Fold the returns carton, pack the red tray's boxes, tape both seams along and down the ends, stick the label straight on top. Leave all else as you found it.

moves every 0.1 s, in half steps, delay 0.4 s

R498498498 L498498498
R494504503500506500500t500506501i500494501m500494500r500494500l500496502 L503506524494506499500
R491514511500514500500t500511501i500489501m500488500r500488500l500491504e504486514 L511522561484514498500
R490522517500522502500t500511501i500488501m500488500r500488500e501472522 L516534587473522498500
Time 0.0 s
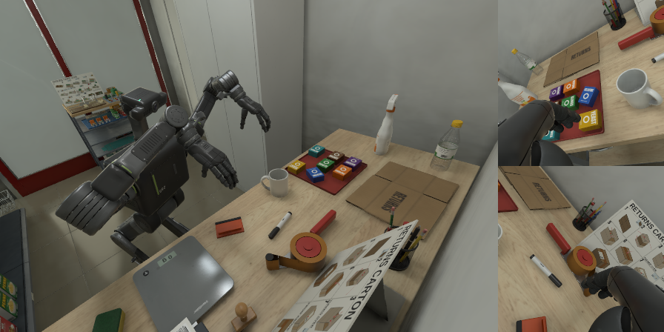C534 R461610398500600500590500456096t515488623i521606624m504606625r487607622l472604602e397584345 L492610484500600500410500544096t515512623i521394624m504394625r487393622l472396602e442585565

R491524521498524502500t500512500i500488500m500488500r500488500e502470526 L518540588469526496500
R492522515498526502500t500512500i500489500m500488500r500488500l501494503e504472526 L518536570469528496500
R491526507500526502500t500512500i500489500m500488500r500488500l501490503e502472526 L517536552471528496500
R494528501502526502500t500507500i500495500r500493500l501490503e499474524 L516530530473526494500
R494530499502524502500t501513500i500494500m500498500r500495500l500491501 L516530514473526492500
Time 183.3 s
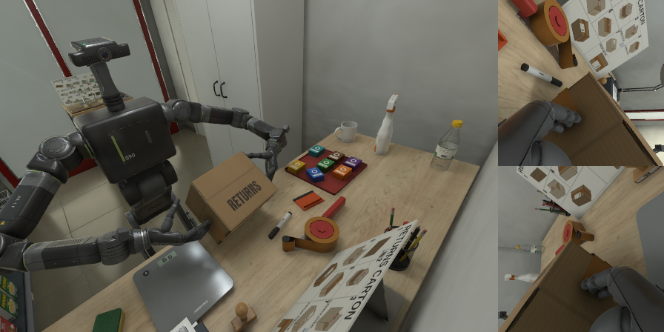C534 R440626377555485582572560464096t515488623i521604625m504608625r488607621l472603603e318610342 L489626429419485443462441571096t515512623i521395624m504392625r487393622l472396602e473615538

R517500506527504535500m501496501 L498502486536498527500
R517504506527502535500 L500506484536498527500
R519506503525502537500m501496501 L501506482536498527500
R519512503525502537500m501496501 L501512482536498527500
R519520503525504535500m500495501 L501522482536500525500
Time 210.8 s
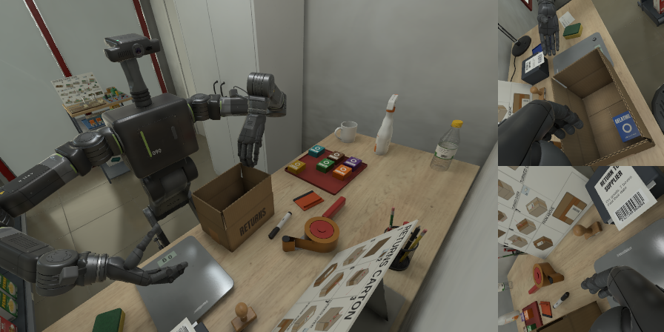C534 R434618341569496572548577458096t515488623i521604625m504607625r488607621l472603603e318592351 L495602421509598519549479585080t516501624i521406626m504406625r488405621l473405607e517590495

L610530553495460497500
L608536552495460497500
L606540550494462497500
L608544550494460497500
L606546548493462495500e486500546
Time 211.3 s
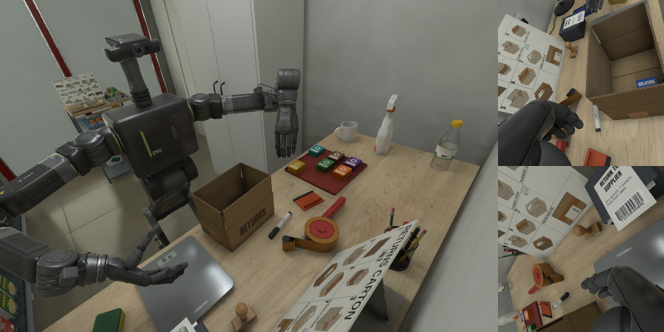C534 R434618340569496572548577458096t515488623i521604625m504607625r488607621l472603603e318592351 L522607433503599516518483597080t516501624i521406626m504406625r488405621l473405607e516592515

L603548546495462495500e487500538
L603550546495462495500
L601552545493464495500
L601554545493464495500
L599554545493464495500
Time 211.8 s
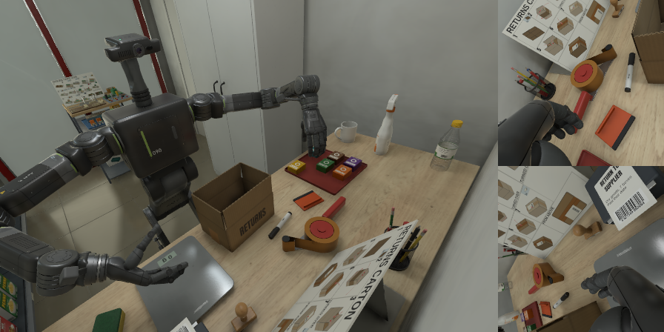C534 R434618340569496572548577458096t515488623i521604625m504607625r488607621l472603603e318592351 L547618444501599512486488598080t516501624i521406626m504406625r488405621l473405607e513593526

L601556546494464497500
L599556547492464497500
L599556545492466497500
L599554545492466497500
L597554543492468499500
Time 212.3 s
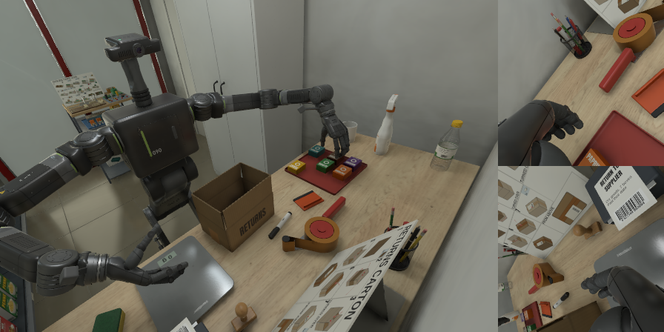C534 R434618340569496572548577458096t515488623i521604625m504607625r488607621l472603603e318592351 L572631455500600507457494590080t516501624i521406626m504406625r488405621l473405607e511596529

L569538531494476499500
L534518513
hold
hold
L496494499500500500500
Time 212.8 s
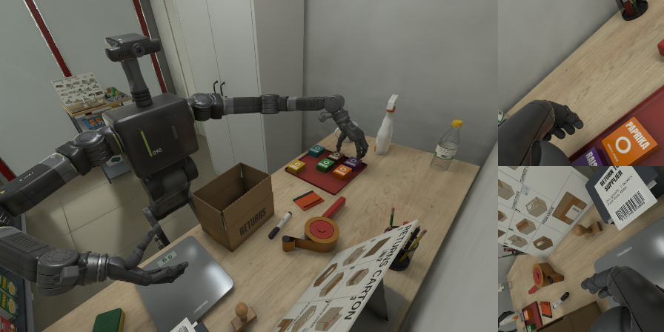C534 R434618340569496572548577458096t515488623i521604625m504607625r488607621l472603603e318592351 L595644465499600501435499576080t516501624i521406626m504406625r488405621l473405607e513600521

hold
hold
hold
hold
hold
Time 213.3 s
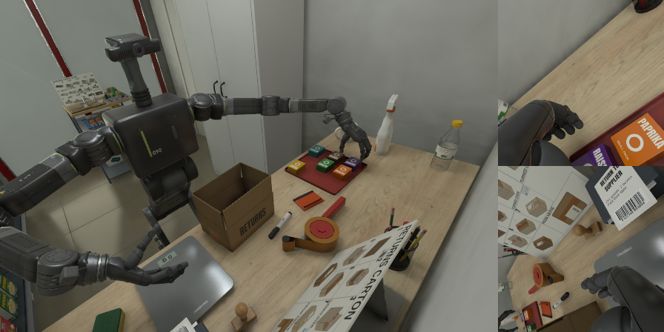C534 R434618340569496572548577458096t515488623i521604625m504607625r488607621l472603603e318592351 L596644465500600500434500575080t516501624i521406626m504406625r488405621l473405607e513600520

L496498501
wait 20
L496522501t499497500i500502500m500503500r500503500l500502501
L494548501t499495500i500504500m500505500r500506500l500504502e497512505
L494562503500502500500m500505500e496516501
L498554502t500495500i500504500m500504500r500504500l500504501
L498538500t500498500i500501500m500501500
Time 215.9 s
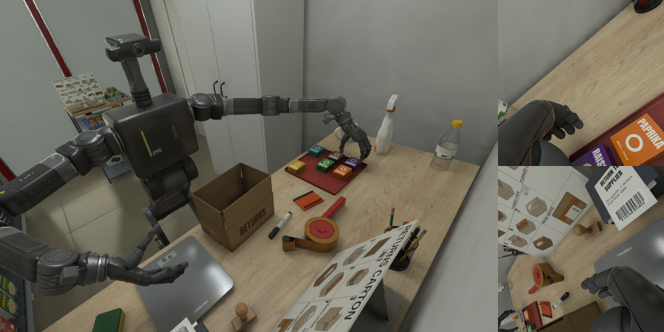C534 R434618340569496572548577458096t515488623i521604625m504607625r488607621l472603603e318592351 L596645465500600500434500575080t516501624i521406626m504406625r488405621l473405607e513601521

L498526500t501492500i500503500m500502500
L498512500t500499500i501500500m500501500
Lt500493500i500504500m500503500
Lt500503500i500501500m500501500l500501501
hold
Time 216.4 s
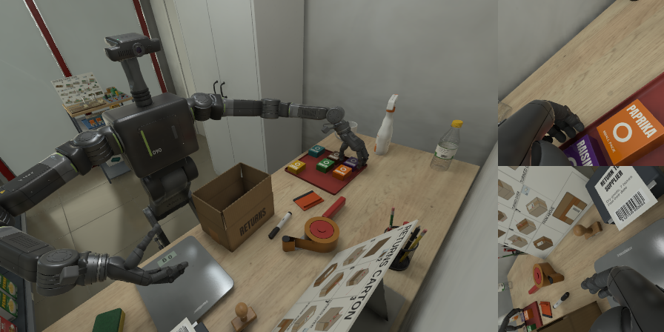C534 R434618340569496572548577458096t515488623i521604625m504607625r488607621l472603603e318592351 L595657465500600500435499576068t515494624i521411626m504411625r488412621l473411609e512604520

Lt500504500m500499500l500499500
Ll500499500
hold
L496496499
hold
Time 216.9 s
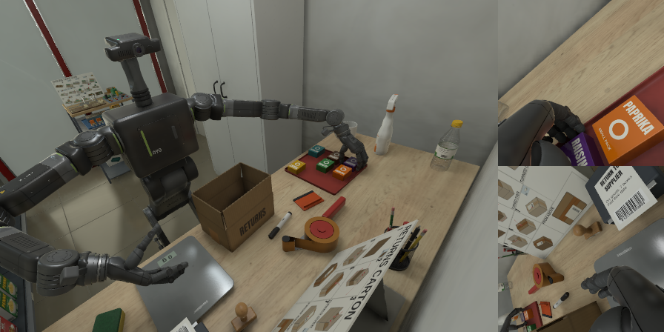C534 R434618340569496572548577458096t515488623i521604625m504607625r488607621l472603603e318592351 L595658465500600500435500576066t515493624i521413626m504413625r488412621l472410609e512605520

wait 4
Lt500495500i500504500m500505500r500505500l500505500
hold
Li500504500m500505500r500505500l500505500
Lt500496500i500504500m500505500r500505500l500505500
Lt500496500i500505500m500505500r500505500l500505500
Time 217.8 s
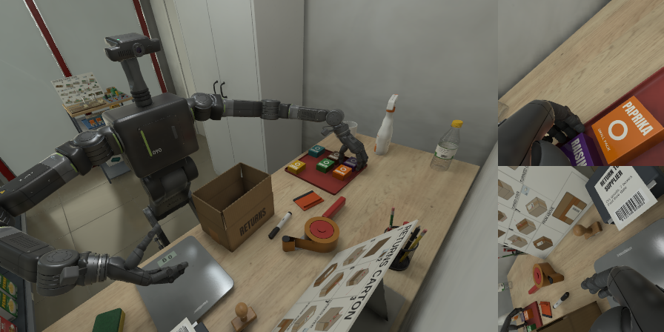C534 R434618340569496572548577458096t515488623i521604625m504607625r488607621l472603603e318592351 L595658465500600500435500576066t515493624i521413626m504413625r488412621l472410609e512605520

Lt500496500i500505500m500505500r500505500l500505500
Lt500496500i500505500m500505500r500505500l500505500
Lt500501500i500505500m499500500r500505500l500505500
Lt500497500i500502500m500501500r500505500
Lt500489499i500504499m500502499r499500500
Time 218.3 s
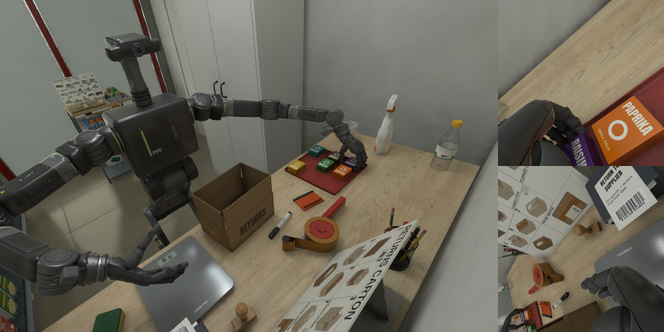C534 R434618340569496572548577458096t515488623i521604625m504607625r488607621l472603603e318592351 L595658465500600500435500576051t515487625i521421626m504421625r488420621l473420609e512605520

Lt501481497i500506499m500504499r500501500
Lt501481497i500507499m500504499
L498488500t500481497i500510499m500506499l500502500
L498470502i500511498m500507499
L498446502l500502500
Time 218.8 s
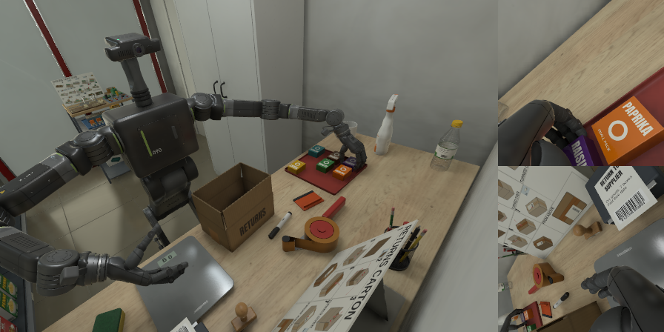C534 R434618340569496572548577458096t515488623i521604625m504607625r488607621l472603603e318592351 L595658465500600500435500576048t515486625i521423625m504423625r487423622l472425609e512605520

L498424500
L481414491500506500500
L446420475502520502500
L416430459504532501500
L400434451506538501500
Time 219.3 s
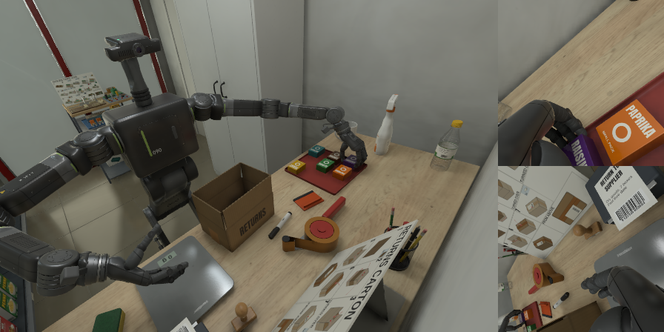C534 R434618340569496572548577458096t515488623i521604625m504607625r488607621l472603603e318592351 L595652465500600500435500576047t516485624i521423625m504423626r488423622l472427609e513602521

L398436452506540501500
L396436452505540503500e498480514
L396438452503538504500e499480510
L397440454503538504500
L394440452502538502500
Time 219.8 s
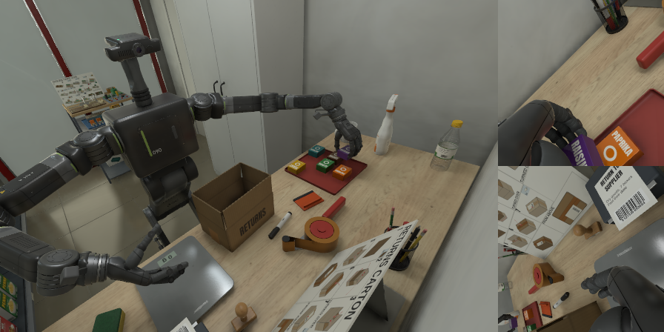C534 R434618341569496572548577458096t515488623i521604625m504607625r488607621l472603603e318592351 L580635458500600503451497587047t516485624i521423625m504423626r488423622l472427609e512597528

L394442452502538502500
L392444452502536502500
L392446452502536502500
L390448451502536500500
L390452451502538500500
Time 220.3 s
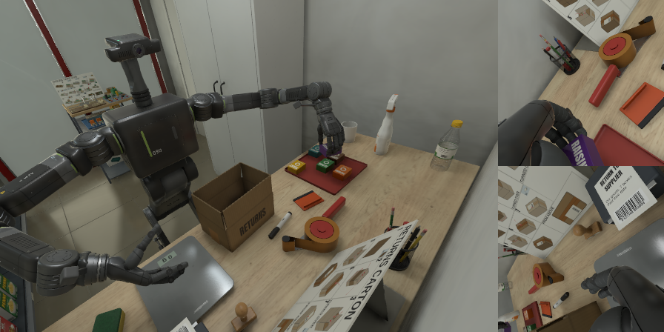C534 R434618340569496572548577458096t515488623i521604625m504607625r488607621l472603603e318592351 L556621447500600506480494598047t516485624i521423625m504423626r488423622l472427609e512594528

L388456451504538499500
L390460453504536499500e513490450
L388466451504536499500
L388472451504538497500
L384480449506538497500t499482497r500503499
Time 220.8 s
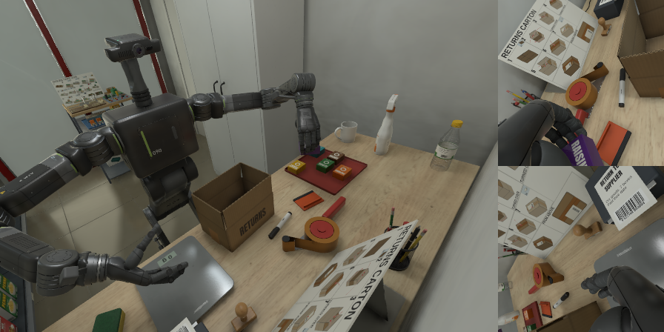C534 R434618340569496572548577458096t515488623i521604625m504607625r488607621l472603603e318592351 L528609434503600508513491599047t516485624i521423625m504423626r488423622l472427609e515593520

L386486449506538497500
L386492447506538499500
L388502447508538499500
L388514447510538499500
L388524447510538497500e486498399
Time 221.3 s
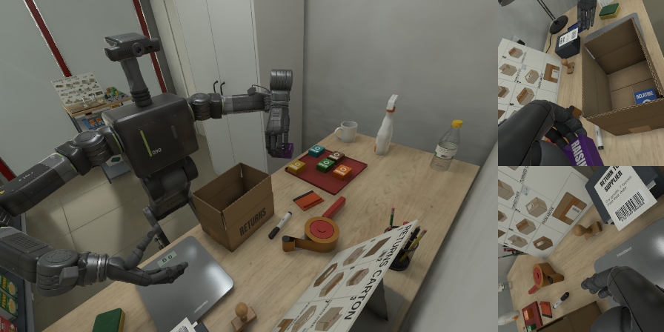C534 R434618340569496572548577458096t515488623i521604625m504607625r488607621l472603603e318592351 L504603424508599510539487591047t515485624i521424625m504423626r488423622l472427609e517591503

L407544454508532499500
L448576475504518499500
L487604492
L512618496
L521620489
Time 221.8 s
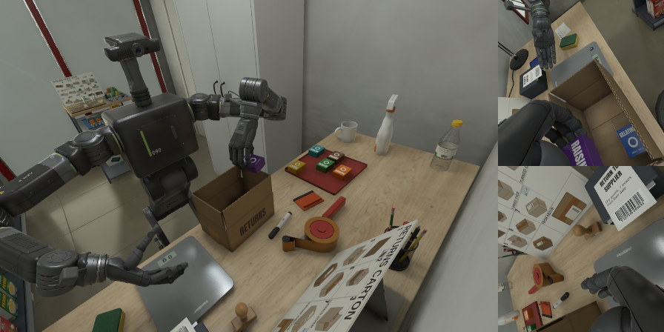C534 R434619340569496572548577458096t515488623i521604625m504607625r488607621l472603603e318592351 L478606411514598514565480573047t515485624i521424625m504423626r487423621l472427609e515591479

L524620481
L520618481
L511616490
L504602499
L501572504
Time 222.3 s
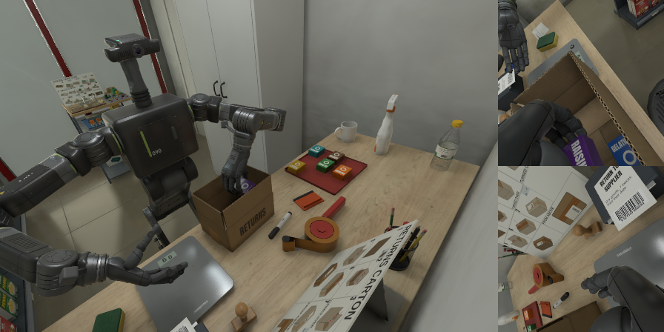C534 R434618340569496572548577458096t515488623i521604625m504607625r488607621l472603603e318592351 L477634406514598515569479570047t515485624i521424625m504423626r487423621l472427609e513606482

L501536504
L500514502
hold
L498498502
hold
